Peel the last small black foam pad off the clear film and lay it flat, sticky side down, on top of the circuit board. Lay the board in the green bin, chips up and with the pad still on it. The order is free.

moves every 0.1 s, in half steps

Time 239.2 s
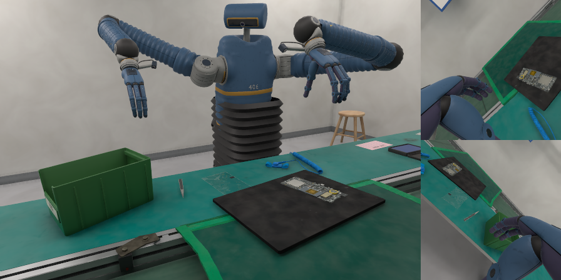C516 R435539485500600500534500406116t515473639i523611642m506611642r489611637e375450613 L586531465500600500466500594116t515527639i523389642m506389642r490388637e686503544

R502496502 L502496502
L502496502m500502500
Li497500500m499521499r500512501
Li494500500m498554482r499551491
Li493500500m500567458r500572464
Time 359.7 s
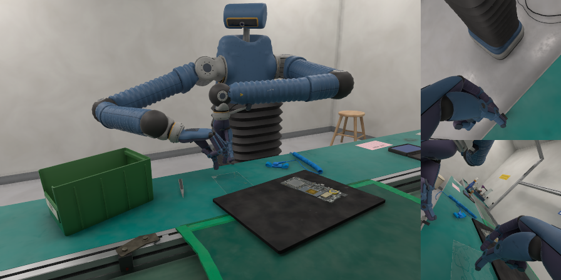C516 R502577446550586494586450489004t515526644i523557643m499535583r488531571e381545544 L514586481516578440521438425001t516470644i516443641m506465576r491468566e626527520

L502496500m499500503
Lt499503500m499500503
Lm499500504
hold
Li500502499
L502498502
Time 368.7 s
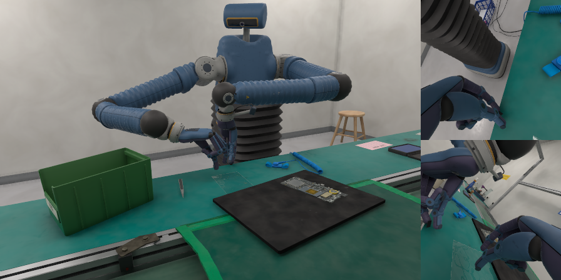C516 R502577446550586494586450489004t515526644i523557642m499535583r488531571e381545544 L513586476492590458484457411001t515470644i519444642m503466581r491468571e624529520

Li499503500
Lt500501500i499500500m501500500
Lt500496500i500502498m501500499r500500498
Lt500499500i500501500m500500501r500501500
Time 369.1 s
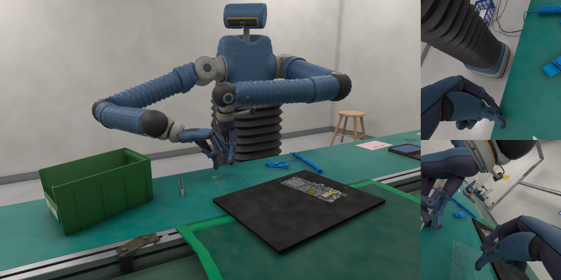C516 R502577446550586494586450489004t515526644i523557642m499535583r488531571e381545544 L513586476492590458484457411000t515469644i519446641m504466580r492468570e624529520

Lt500499500i500501500m500500501
Lt500498500i500502500m500500498r500500498
Ri499500500 Li500503499m500500496r500500496
Lm500500496
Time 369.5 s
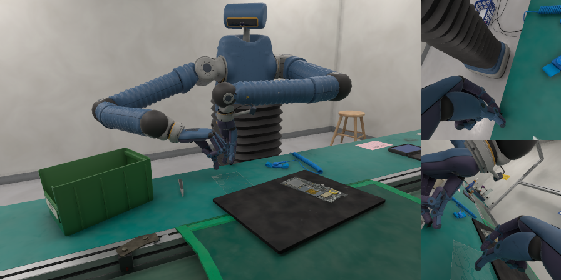C516 R502577446550586494586450489004t515526644i522557642m499535583r488531571e381545544 L513586476492590458484457411000t516468644i519447642m504466578r491469567e624529520

Lt499498500i499501499m501500496r500499497
Ri499499500r501500500 Lt499502500i498497501m501500503r500500504
Lt499502500
Lt500498500i500501500m500500502r500500502
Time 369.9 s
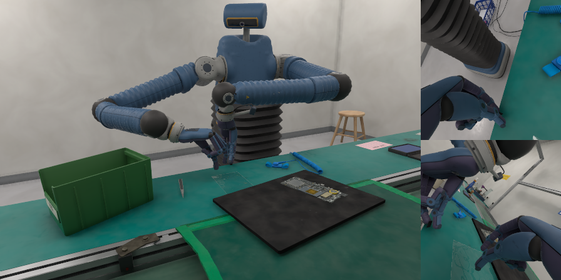C516 R502577446550586494586450489004t515526644i522557643m499534583r489531571e381545544 L513586476492590458484457411000t515469644i517445642m504466579r491469570e624529520

Ri500499500 Lm500500498r500499497
Lm500500497r500500496
Li499501499m500500497r500500496
Rr499500500 Lm500500497r500499497
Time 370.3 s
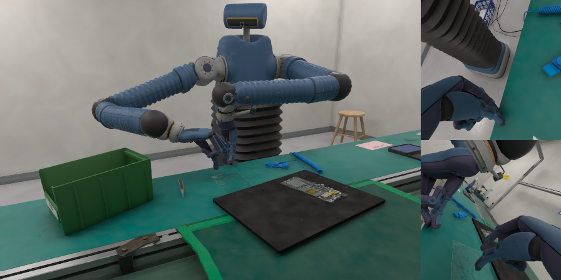C516 R502577446550586494586450489004t515526644i523557643m499534583r489531571e381545544 L513586476492590458484457411000t516467645i517448641m504466576r491468565e624529520

Lm500500497
Lt499502499i499497501m500501505r500501506
Lt499499499i499500502
L501496504t499497499i499501501
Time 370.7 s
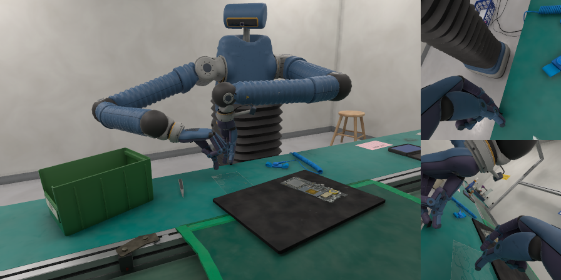C516 R502577446550586494586450489004t515526644i523557643m499534583r488531571e381545544 L513586476492590458484457411000t516467644i516446643m505467579r491469570e624529520

Lt499495499i499504500
Lt499495499i500506499
Li500505500
Lt499500500i500501500
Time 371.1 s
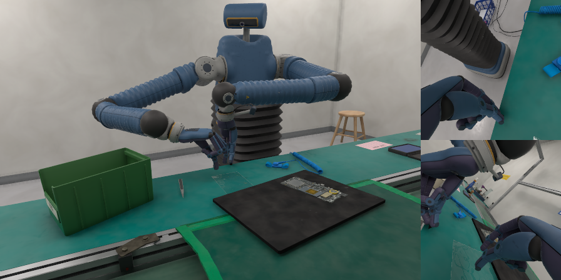C516 R502577446550586494586450489004t515526644i523557643m499534583r488531571e381545544 L513586476492590458484457411000t516463643i516449643m505467580r491469571e624529520

Rr501500500 Lt499496500i500503498m501499499r500499498
L501496504m501500497r500500497
Lt500494499i500504498m501500496r500500496
Lt499496499m501500496r500500496
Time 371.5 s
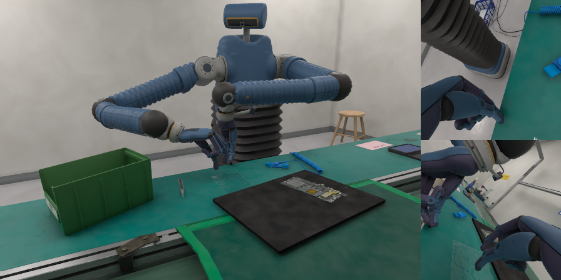C516 R502577446550586494586450489004t515526644i523557643m499534583r489531571e381545544 L513586476492590458484457411000t516462643i516449642m506466578r491469567e624529520

Lm501500496r500499497
Lm501500496r500499498
hold
hold
R512492490500496500500r499500500 L502490502
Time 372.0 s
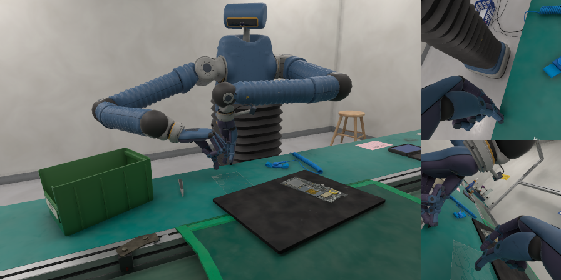C516 R502577446550586494586450489004t515526644i523557643m499534583r489531571e381545544 L513586476492590458484457411000t516462643i516449642m507466577r491468564e624529520

R527486477500494500500 L502482502
R542480463500490502500 L502468500e493478497
R550474453500488502500 L504454499e493450493
R557472448498486500500m500501500 L515444487500490500500e501436494
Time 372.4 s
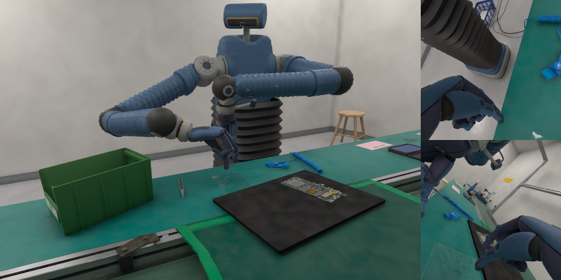C516 R512573436550587498587450497004t515526644i523557643m499534583r488531571e391554533 L514579475493590458484457411000t516462643i516449642m507466577r491468564e624523519

R557474448498486500500r501500500 L528444473500478500500e507452497
R557476448500486500500 L537460458502470502500e508480500
R559480448500486500500 L542482453502464502500e510500502
R559482446500486500500 L544496450502462500500e506508501
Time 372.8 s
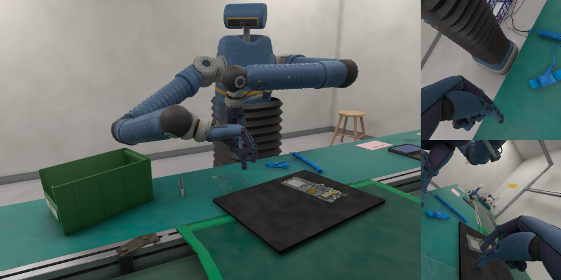C516 R524570425550586504586450506005t515526644i523557643m500535582r488531571e409562518 L523572466502591458506458409000t516462643i516449642m507466577r491468564e628516519

R559484448498488500500 L542498451500462500500e506508501
R561490451498488502500 L542500451500462500500e504508501
R561492449500486502500 L544498450500462502500e504506501
R561494449500486500500 L544496450500462502500
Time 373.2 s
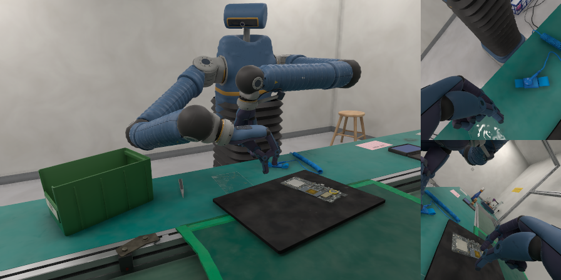C516 R535568415549587509585450514005t515526644i523557643m500535582r488531571e428563504 L531573456512591461529459413000t516462643i516449642m507466577r491468564e631516520

R563500451498486500500 L544500452500462500500
R563506451498486500500 L542500451500462500500
R563506451498488502500 L543498449500462502500
R562508453498488502500e601474451 L544498450500462502500e494502499
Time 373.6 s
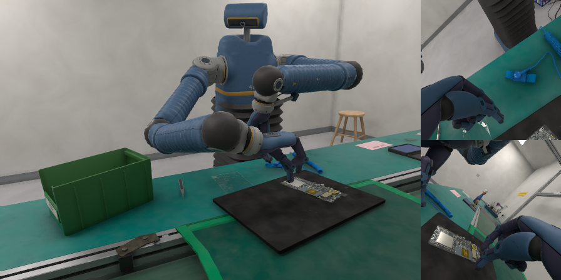C516 R548570404548586514583450523005t515526644i523557643m500535582r488531571e449561493 L541574445522592467553460425000t516462643i516449642m507466577r491468564e633518520

R560510455500486500500e605468453 L544498450500462500500e490498498
R553508459500488500500e601468461 L544498450500462500500e486502497
R545508468498492502500 L543500449500464500500e484506499
R533504478498494502500 L537500456500468500500
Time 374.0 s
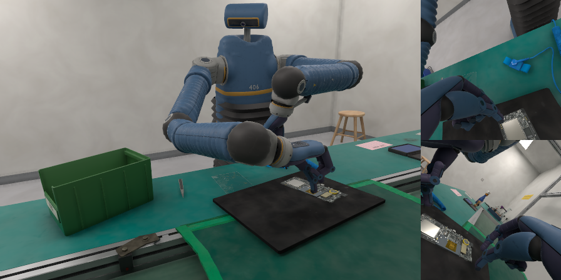C516 R561573394547586518581450531005t515526644i523557643m500535582r488531571e468555485 L552575432531592476573461444000t516462643i516449642m507466577r491468564e632517520

R523502486498494502500 L531502465500476500500
R513500494 L523510476498486500500
L518514483
L509508494
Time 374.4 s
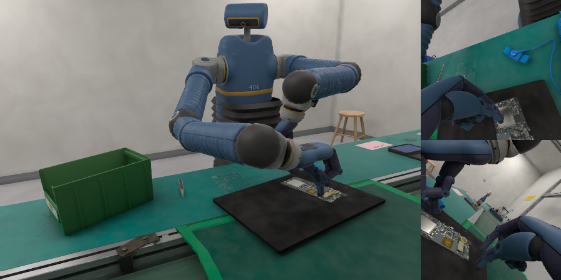C516 R563574392546587519580450533005t515526644i523557643m500535582r488531571e474552483 L556577427533592479578461452000t516462643i516449642m507466577r491468564e631518520

hold
L502496502
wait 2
R502496502
L502500498
L505508487
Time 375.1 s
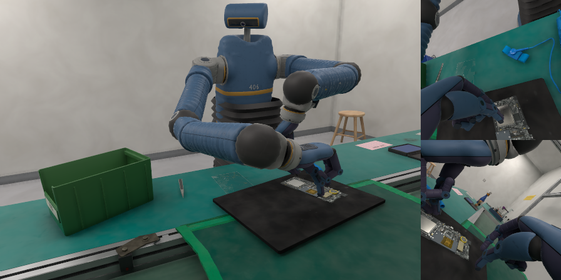C516 R563574392546587519580450533005t515526644i523557643m500535582r488531571e474552483 L557578427533592479578460451000t516462643i516449642m507466577r491468564e630519520

L505514485
L503516494
L502512502
L502506502
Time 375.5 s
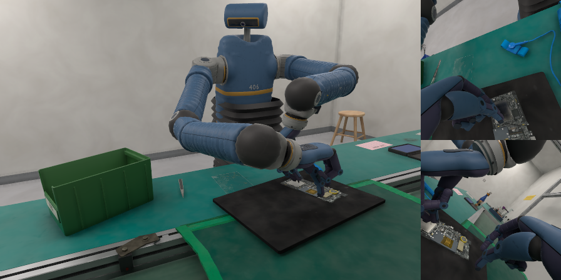C516 R563574392546587519580450533005t515526644i523557643m500535582r488531571e474552483 L557581424533592479578461451000t516462643i516449642m507466577r491468564e628521520

L502502502
hold
Rr499500500
hold
hold
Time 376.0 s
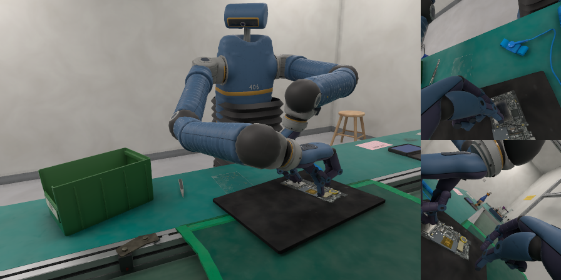C516 R563574392546587519580450533004t515526644i523557643m500535582r487532571e474552483 L557583424533592479578460451000t516462643i516449642m507466577r491468564e628521520

L504498503505500507500t497497500m500500496r500499499
Rr501500500 L504498501508500514500t498498500i500503499m500500497
L504498501t500499500i500501500m500500499r500501500
L502498502501500504500t501500500i500499500m501500500r500501501
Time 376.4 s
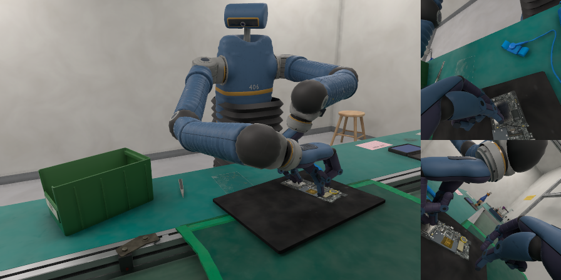C516 R563574392546587519580450533005t515526644i523557643m500535582r488532571e474552483 L557583424528594482580467450000t516462643i516449642m506466577r491467564e628523520

L502498502
Lt499501500i500499500m500500499
Lt499502500i500499500
Lt498504501i500497500
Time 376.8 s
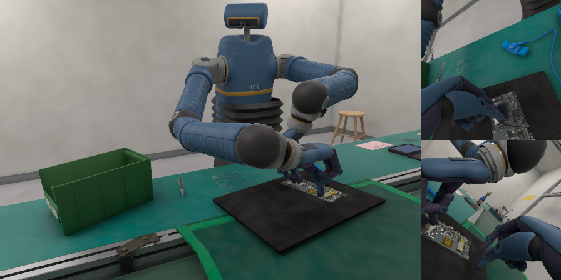C516 R563574392546587519580450533005t515526644i523557643m500535582r488532571e474552483 L557583424527595482580468450000t517463643i516447642m506466578r491468565e628523520

Lt498505501i500496500
Lt499504500i500497500
Lt499502500
Li500498500
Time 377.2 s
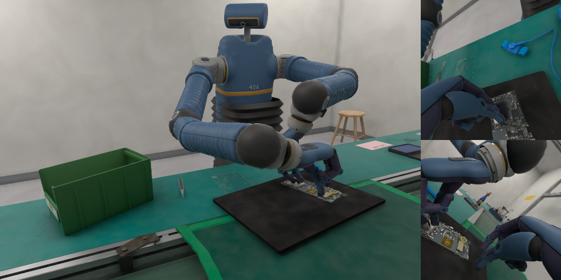C516 R563574392546587519580450533005t515526644i523557643m500535582r488532571e474552483 L557583424527595482580468450000t517465644i516445642m506467578r491468565e629523520

L499494504
L499494504502500502500
L499494504503500505500t499502500m500499499e482500497
L499496504503500505500t498505500i499501500m500499501r500501503
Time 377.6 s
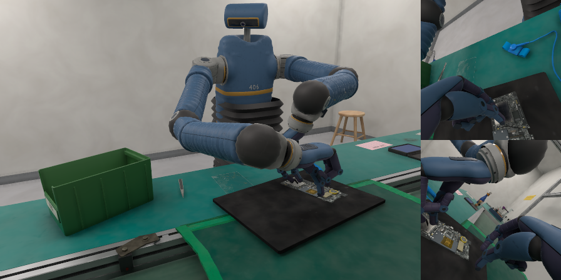C516 R563574392546587519580450533005t515526644i523557643m500535582r488532571e474552483 L557583424525595484581470450000t517465644i516443642m506467578r491468565e628523520

L499496504501500504500i499502500r500501504
L499496506503500505500i499503500m500499502r500501504
L501496504503500505500i500503500r500500503
L499496504505500507500i500503500
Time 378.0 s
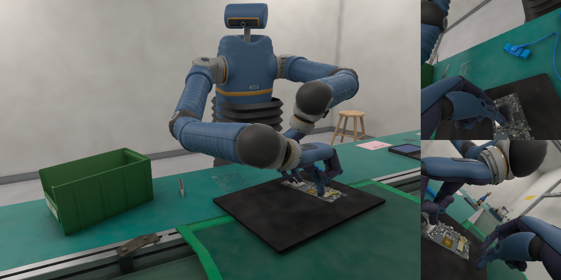C516 R563574392546587519580450533005t515526644i523557643m500535582r488532571e474552483 L556583425522597486582474449000t517467644i515445642m506467579r491469570e628524520

L497498504506500509500
L497496504506500511500
L499496504
hold
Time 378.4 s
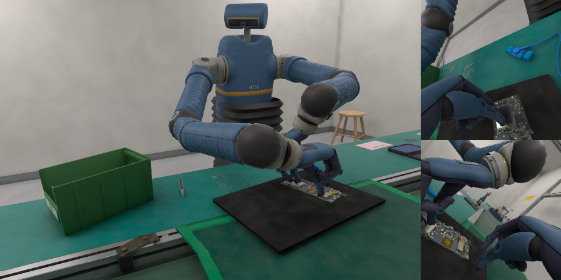C516 R563574392546587519580450533005t515526644i523557643m500535582r488532571e474552483 L556583425516598489583481448000t517467644i515446642m506467579r491469570e628526520

hold
hold
R499496504
hold
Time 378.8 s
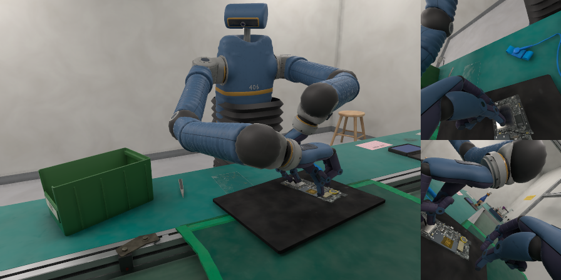C516 R563574392546587519580450533005t515526644i523557643m500535582r488532571e474552483 L555583425516598489583480448000t517467644i515447642m506467579r491469570e628526520

hold
hold
L501496504
L499496506
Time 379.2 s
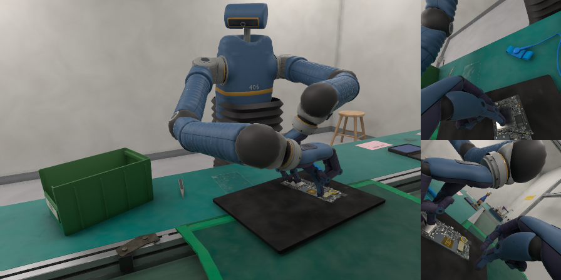C516 R563574392546587519580450533005t515526644i523557643m500535582r488532571e474552483 L555583425516598489583480448000t517467644i515447642m506467579r491469570e628526520

L499496506502500502500
L499496504503500505500
Ri500499500 L499496504
L497496504501500504500e482494497
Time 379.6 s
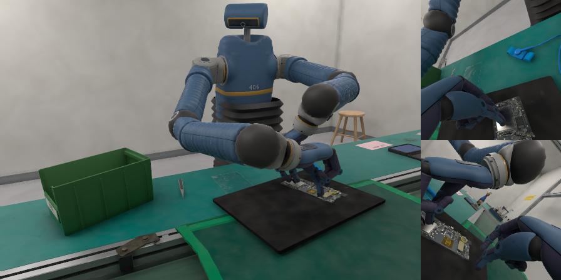C516 R563574392546587519580450533005t515526644i523557643m500535582r488532571e474552483 L555583426514599491584483448000t517467644i515447642m506467579r491469570e628526520

L497496506503500507500e483490495
Ri500499499 L499494506505500507500e482496497
L499496504506500509500
L500496502506500511500
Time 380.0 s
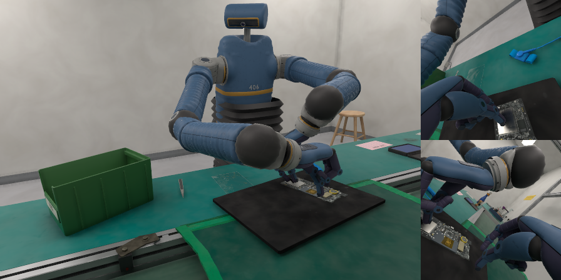C516 R563574392546587519580450533004t515526644i523557642m500535583r488532571e474552483 L554583426508600495584491447000t517467644i515447642m506467579r491469570e628525520

hold
Ri499500500
hold
L501496504
